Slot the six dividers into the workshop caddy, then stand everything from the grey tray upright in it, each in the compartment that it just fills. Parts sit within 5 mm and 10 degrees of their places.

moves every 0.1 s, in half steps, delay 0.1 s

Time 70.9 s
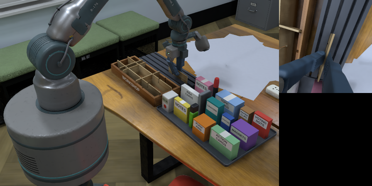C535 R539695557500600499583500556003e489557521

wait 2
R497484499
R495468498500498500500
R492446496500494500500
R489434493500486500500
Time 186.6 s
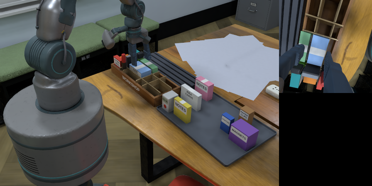C535 R491675553499600499417499444059e457532512

R566470445
R580484432
R588504425500500500500
R590516424
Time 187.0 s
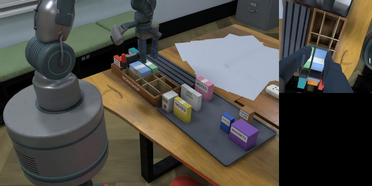C535 R503669543499600499417499444032e459529504

R590524424
R588528425
R588530425
R586530425
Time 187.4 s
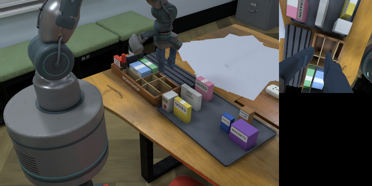C535 R522673528498600500417499444033e471533499

R586530425
R581528429
R565524443
R544516461499500498500
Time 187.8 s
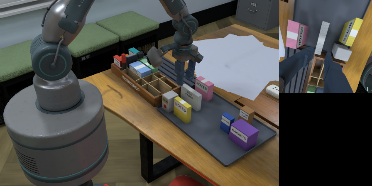C535 R539679513498600500417499444033e484540494

R519508483
R506500494
hold
hold
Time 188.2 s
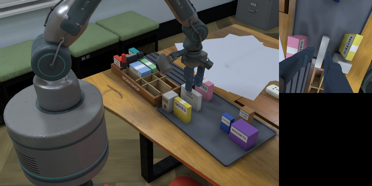C535 R545682508498600500417499444033e488543492

hold
hold
R496498501
hold
hold
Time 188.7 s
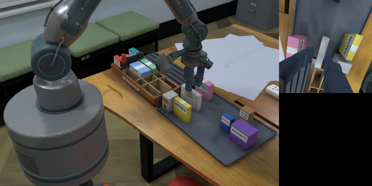C535 R545682508499600500417499444033e488543492

hold
R496510499
R496524501
R499528503
R503522501
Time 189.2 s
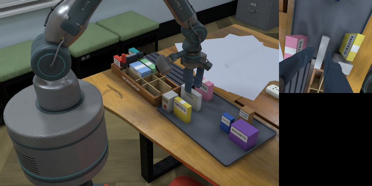C535 R545684508499600500417499444033e490544492

R500510500
hold
R498496501
R498496501500500500485
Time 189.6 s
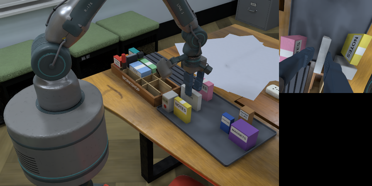C535 R546688509499600500417499444033e492546493

hold
hold
hold
hold
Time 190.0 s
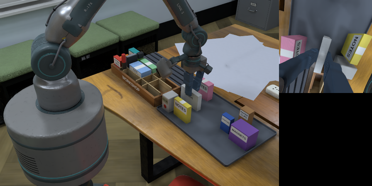C535 R546687509498600500417499444020e492546493

R497498499499500498496
hold
hold
R497498499500500500500
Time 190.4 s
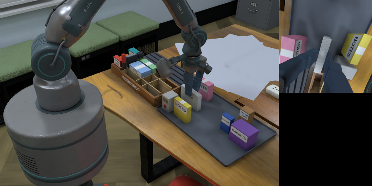C535 R546687509499600500417499444020e492546493

hold
hold
R498480501
R496458501
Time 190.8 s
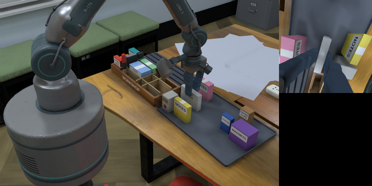C535 R546687509499600500417499444020e492546493

R489430506
R475416513
R457414528
R440424540
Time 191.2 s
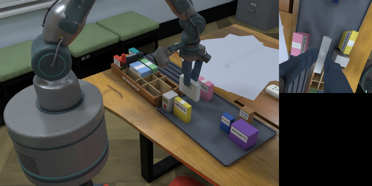C535 R543674511499600500417499444020e484539492

R422438550
R412452558
R407466562
R403474563
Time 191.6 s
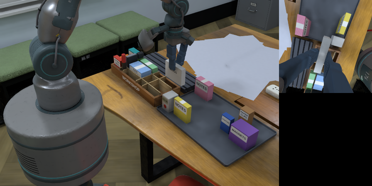C535 R527662521500600499417499444020e469530493

R402482564
R400486567
R402494566
R402500566501500504500
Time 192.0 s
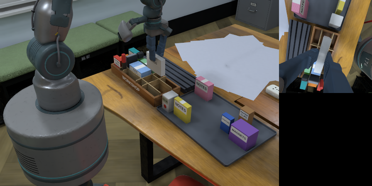C535 R508659534500600499417499444020e456526495

R403512563
R409524561
R428538548
R448548533
